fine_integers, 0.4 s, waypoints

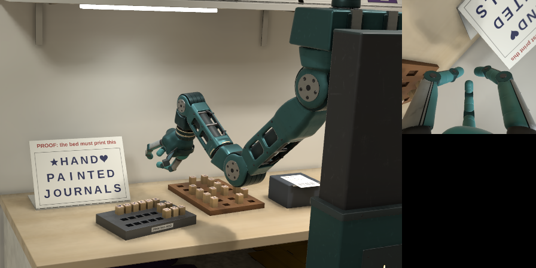R 677 157 128, 79 25 -57, 51 27 82, 25, tips 0 -21 152, 18 10 152, -18 10 152. Base. Camera -1148 892 649, 88 -42 -22, -42 -90 5
67746,15705,12846,12940,19672,9581,2457,0,-2076,15221,1784,1030,15209,-1766,1020,15246,0,0,0

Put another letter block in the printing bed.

65810,7850,11915,5691,23640,3265,2450,0,-2034,15248,1830,1014,15221,-1810,1003,15257,0,-1,-1
